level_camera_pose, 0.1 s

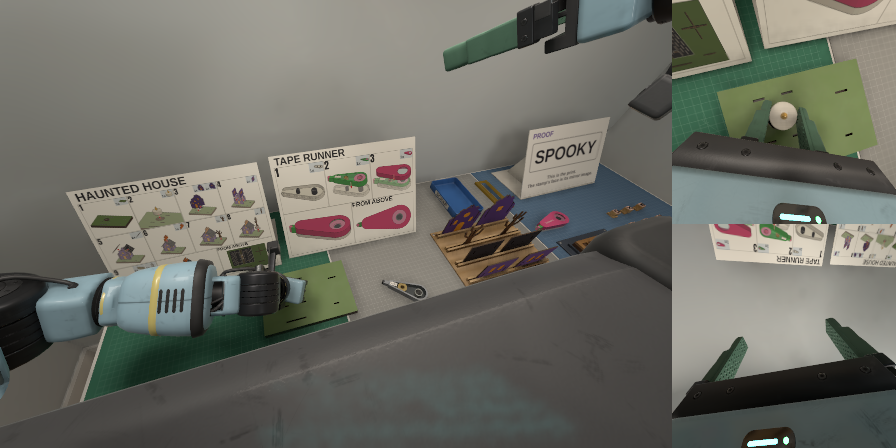R 174 72 329, -48 50 73, -81 8 -59, 110. L -115 575 284, 10 86 50, 98 0 -20, 35. Base. Camera 624, 0 76 65, 100 0 0
R544518332452550573419508441110 L471644321510586550598500480035 B500500500

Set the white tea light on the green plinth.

L471644321510586550598500480000
